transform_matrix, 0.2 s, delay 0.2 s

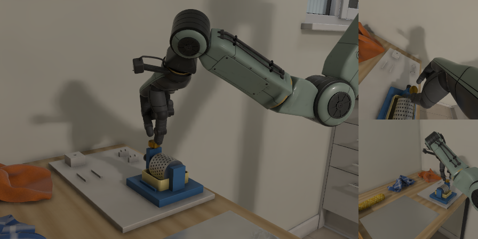R 609 -235 134, -2 -2 -100, -6 -100 2, 18, tips 20 30 148, 20 82 150, 8 53 80, -13 49 71. Camera 940 471 378, -47 -84 -26, -88 48 5
matrix: 0.998 -0.064 -0.018 0.609 -0.065 -0.998 -0.019 -0.235 -0.016 0.020 -1.000 0.134; gripper: 0.018; thumb: 0.020 0.030 0.148; index: 0.020 0.082 0.150; middle: 0.008 0.053 0.080; ring: -0.013 0.049 0.071

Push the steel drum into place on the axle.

matrix: 0.977 0.189 -0.094 0.604 0.175 -0.975 -0.136 -0.222 -0.117 0.117 -0.986 0.145; gripper: 0.020; thumb: 0.020 0.029 0.148; index: 0.019 0.083 0.150; middle: 0.007 0.054 0.086; ring: -0.013 0.048 0.078
